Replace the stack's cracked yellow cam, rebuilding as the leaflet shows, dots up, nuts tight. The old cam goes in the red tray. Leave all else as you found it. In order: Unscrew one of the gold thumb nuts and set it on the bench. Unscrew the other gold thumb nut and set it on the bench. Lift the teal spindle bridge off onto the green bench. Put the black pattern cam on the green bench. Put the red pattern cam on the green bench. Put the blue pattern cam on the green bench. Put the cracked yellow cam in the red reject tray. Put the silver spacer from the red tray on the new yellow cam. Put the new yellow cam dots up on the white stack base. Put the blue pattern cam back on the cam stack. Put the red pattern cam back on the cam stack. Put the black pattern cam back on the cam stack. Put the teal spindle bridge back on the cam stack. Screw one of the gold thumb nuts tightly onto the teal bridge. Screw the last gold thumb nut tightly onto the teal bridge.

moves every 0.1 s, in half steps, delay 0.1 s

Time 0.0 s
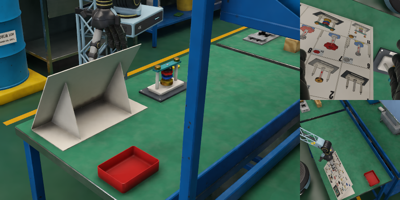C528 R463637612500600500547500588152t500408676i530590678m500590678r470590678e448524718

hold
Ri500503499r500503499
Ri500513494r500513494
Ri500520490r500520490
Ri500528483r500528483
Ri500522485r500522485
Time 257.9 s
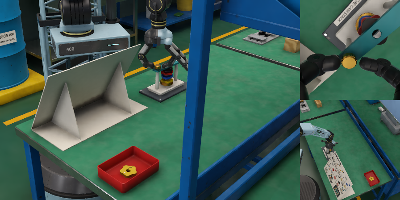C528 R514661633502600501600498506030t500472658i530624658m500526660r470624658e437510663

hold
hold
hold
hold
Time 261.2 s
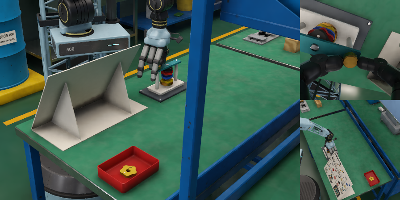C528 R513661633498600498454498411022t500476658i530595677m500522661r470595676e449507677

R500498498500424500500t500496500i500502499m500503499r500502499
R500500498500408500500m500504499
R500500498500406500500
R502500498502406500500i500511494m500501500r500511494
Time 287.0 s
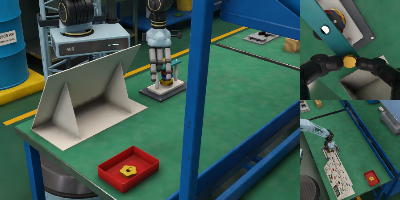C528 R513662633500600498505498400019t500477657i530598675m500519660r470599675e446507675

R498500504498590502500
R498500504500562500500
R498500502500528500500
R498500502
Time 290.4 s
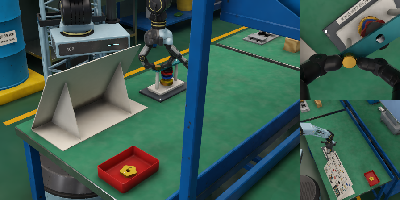C528 R514661633502600501599498514023t500475658i530623658m500521660r470624657e438510664

R500500500500526500500t500507496i500495504m500490494r500493506
R498500500500560500500t500508496i500492507m500488493r500493506
R498500500500584500500t500509496i500491507m500487494r500492506
R498498500500592500500t500508497i500492506r500492506
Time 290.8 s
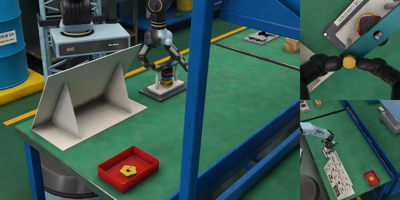C528 R514662633502600500600498494020t500476657i530618662m500519659r470619662e440509666

R496498500498594500500i500492506r500492506
R496500500498594500500i500493505r500492505
R496500502498594500500i500495503m500487494r500492505
R496500502500592500500i500499501r500493504
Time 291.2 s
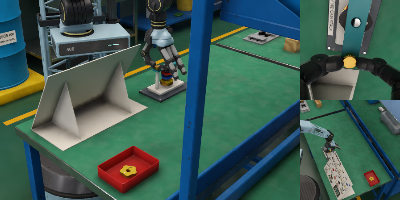C528 R514662633501600499574498433019t500477657i530609669m500520659r470610669e444508671

R496500502500592500500r500493504e511498516
R496500502498590500500i500498501m500486494r500494503
R496500502498590500500i500499501r500495502
R496500504500592500500
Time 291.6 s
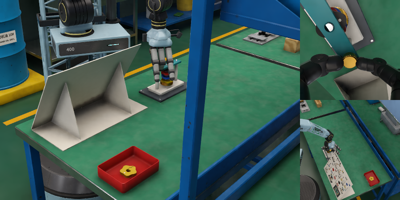C528 R514662633500600498518498402019t500478657i530607671m500520659r470601674e446508675

R496500504500594500500i500499501r500496502
R496500504500574500500i500500499
R498500504498536502500
hold
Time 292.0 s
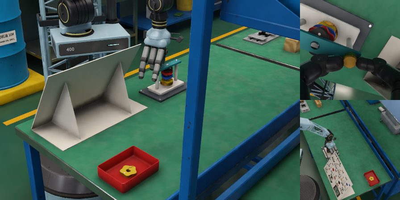C528 R513662633499600498457498410019t500478657i530606672m500520660r470596676e449507678

R496500502500500500500
hold
hold
hold
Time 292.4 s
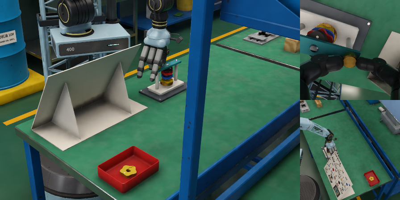C528 R513661633498600498453498412019t500478657i530601675m500519660r470595676e450507678

Rt500504499i500504498m500493497
R496498504500496500500t500499500i500501500m500499500
Rm500501500
R498498502500490500500
R500500500500462500500t500499499m500500499
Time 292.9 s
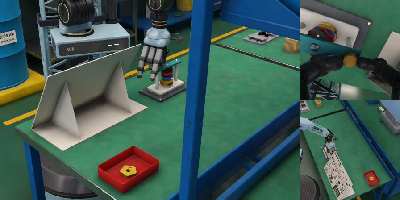C528 R513661633498600498454498411021t500477658i530601674m500521660r470595676e449507679

R500500498500430500500t500498500i500503498m500501500r500502499
R500500498500412500500t500495500i500506497m500504499r500505497
R500500498502408500500t500497500
R502500498502408500500r500504498
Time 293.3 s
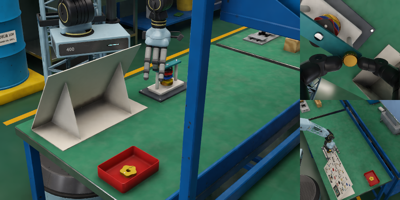C528 R513661633499600497493497400025t500475657i530601675m500523660r470597676e448507677

R502500498502408500500i500512492m500501500r500513493
R502500498500408500500t500499501i500513491m500500501r500516490e481502475
R502500498500408500500i500515489r500516489
R500502498502408500500i500511491r500514490
